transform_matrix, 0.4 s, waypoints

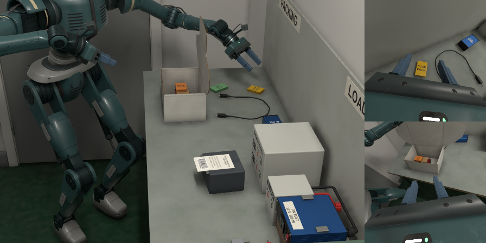R 370 -109 272, 21 79 -58, 97 -26 0, 40. L 554 487 114, 81 12 -57, 14 -99 0, 68. Base. Camera 1720 -1161 1013, -60 62 -50, 73 69 0
right matrix: 0.148 0.967 0.208 0.370 0.557 -0.255 0.791 -0.109 0.817 -0.002 -0.576 0.272; gripper: 0.040
left matrix: 0.568 0.145 0.810 0.554 0.087 -0.989 0.116 0.487 0.818 0.004 -0.575 0.114; gripper: 0.068
base: 0.000 0.000 0.000

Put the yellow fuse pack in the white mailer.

right matrix: 0.149 0.967 0.207 0.370 0.557 -0.255 0.791 -0.110 0.817 -0.002 -0.576 0.271
left matrix: 0.571 0.140 0.809 0.554 0.089 -0.990 0.109 0.487 0.816 0.010 -0.577 0.116
base: -0.001 0.003 -0.012
